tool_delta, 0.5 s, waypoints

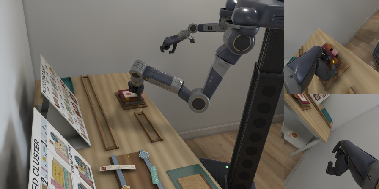R 182 498 1656, -28 93 24, -93 -20 -32, 20, tips 16 23 106, 17 72 107, 6 44 74, -10 40 66, -21 39 59. L 7 607 1177, 0 100 0, 7 0 -100, 7, tips 21 -30 107, 18 -61 108, 7 -44 63, -9 -41 57, -21 -41 52. Base. Camera 639, 2 44 90, 100 -4 0

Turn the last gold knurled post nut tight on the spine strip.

R500500500500500500499t500500500i500500500m500500500r500500500l500499500 L501499501500500534493t498482491i504518489m500499499r499498499l500499499 B500500500
